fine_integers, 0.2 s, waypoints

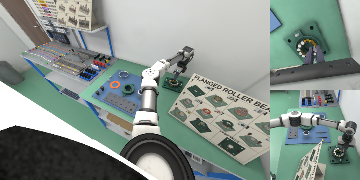R 918 -29 915, 0 0 -100, 96 -28 0, 12. Base. Head 26 50. Camera 239 34 1438, 58 28 -77, 44 -90 0
91760,-2876,91474,25063,18863,1,1152,0,0,0,4511,8715

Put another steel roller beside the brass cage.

91760,-2876,90874,25122,18845,-17,779,44,-2,-8,4486,8706
